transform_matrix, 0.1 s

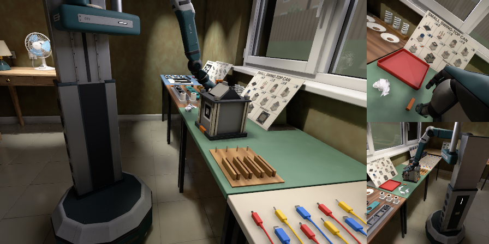R 262 561 808, -13 8 -99, 56 83 0, 27, tips 15 18 124, 15 76 126, 6 43 74. Base. Camera 982 -260 1095, -70 61 -36, 64 77 5
matrix: -0.821 0.556 -0.131 0.262 0.550 0.831 0.083 0.561 0.155 -0.004 -0.988 0.808; gripper: 0.027; thumb: 0.015 0.018 0.124; index: 0.015 0.076 0.126; middle: 0.006 0.043 0.074
base: 0.000 0.000 0.000

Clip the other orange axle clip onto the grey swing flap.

matrix: -0.827 0.549 -0.123 0.263 0.543 0.836 0.080 0.561 0.147 0.000 -0.989 0.772
